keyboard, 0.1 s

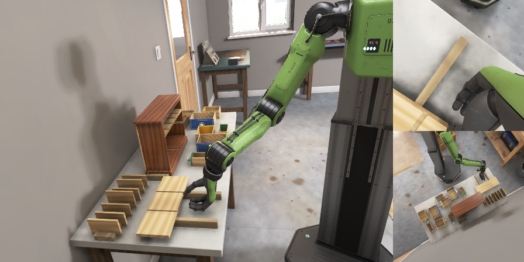R -90 607 750, -87 46 15, 46 89 -8, 24, tips 15 27 124, 21 66 125, 4 66 125, -13 67 121. Base. Camera 663, -5 42 91, 99 11 0

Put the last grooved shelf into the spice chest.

> a3 f2
